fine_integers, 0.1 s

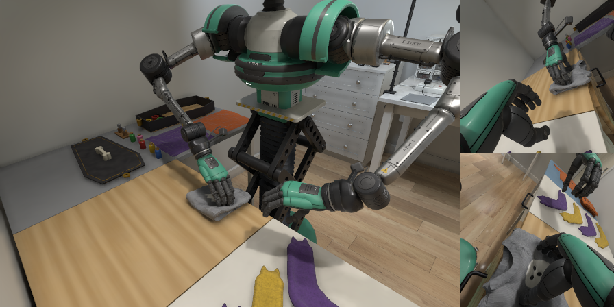R 330 46 785, 1 4 -100, 12 99 4, 86, tips 15 -4 125, 21 97 125, 4 98 125, -12 97 122, -28 97 106. L 351 292 873, 15 -40 -90, -31 85 -43, 40, tips 15 -19 124, 21 -74 125, 4 -74 125, -13 -75 122, -28 -77 109. Base. Camera 767 576 1330, -59 -64 -50, -72 69 -5
33038,4563,78492,1942,31289,613,8604,1491,-359,12511,2097,9719,12509,396,9771,12524,-1242,9710,12192,-2772,9719,10605,35084,29224,87266,-5289,29428,-6682,3982,1527,-1914,12446,2100,-7381,12512,390,-7411,12519,-1262,-7489,12171,-2753,-7683,10906,0,0,0

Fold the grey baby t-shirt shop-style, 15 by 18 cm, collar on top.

33035,4558,78449,1932,31290,619,7730,1488,330,12615,2097,9107,12617,396,9470,12524,-1242,9115,12192,-2774,9332,10799,35090,29226,87262,-5290,29429,-6682,4004,1539,-1890,12447,2097,-7388,12509,394,-7418,12515,-1259,-7497,12168,-2743,-7659,10903,-3,14,1
